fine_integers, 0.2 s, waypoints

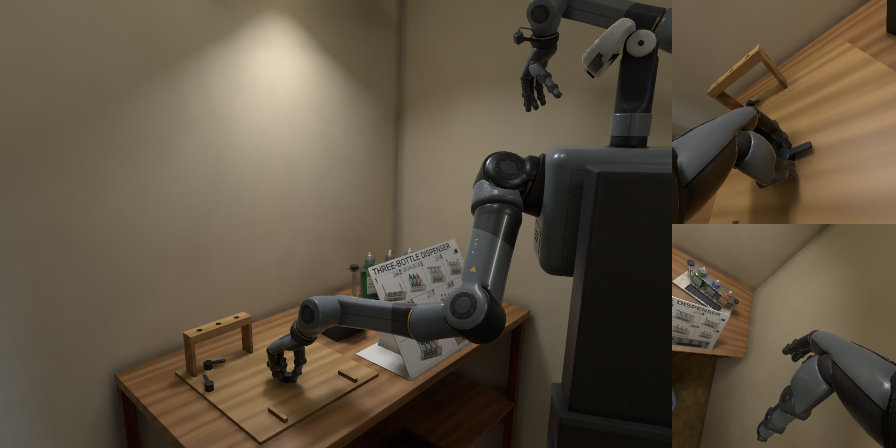R 387 117 691, -7 -39 -92, 89 39 -23, 96, tips 17 -13 122, 29 106 123, 6 107 125, -18 107 121. L -7 688 27, -1 -1 -100, -23 -97 2, 15, tips 17 -33 123, 25 -65 124, 6 -63 124, -13 -40 59. Base. Camera -967 268 653, 93 29 -23, 29 -96 -1
38678,11742,69065,15546,24861,-5630,9600,1684,-1275,12192,2906,10602,12347,560,10705,12460,-1797,10684,12107,-664,68803,2706,31059,-3548,-74,1471,1717,-3283,12269,2515,-6500,12450,560,-6307,12409,-1326,-4013,5881,0,0,0

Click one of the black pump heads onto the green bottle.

38712,11749,69082,15547,24860,-5629,9600,1682,-1267,12195,2905,10594,12351,560,10697,12462,-1797,10676,12109,-660,68819,2835,31059,-3548,-73,0,1819,-4190,12031,2465,-5847,12300,560,-5834,12236,-1322,-4059,5819,0,1,2
